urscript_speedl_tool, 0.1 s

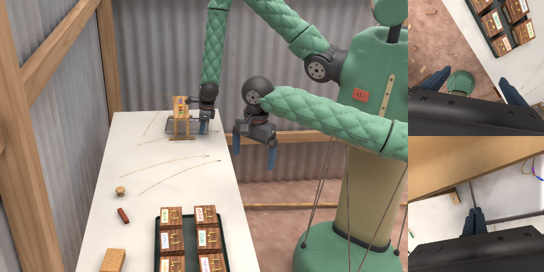R -8 920 1696, -16 99 0, 2 0 100, 3. L 146 648 1033, 0 100 0, -76 0 65, 110. Camera 1740, 0 49 87, 100 0 0

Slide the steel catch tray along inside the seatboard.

speedl(in_tool([0.003, 0.031, -0.009, 0.06, -0.03, -0.25]), a=5) # right
rq_move(254) # right
speedl(in_tool([0.000, 0.000, 0.000, 0.00, 0.00, 0.00]), a=5) # left
rq_move(0) # left
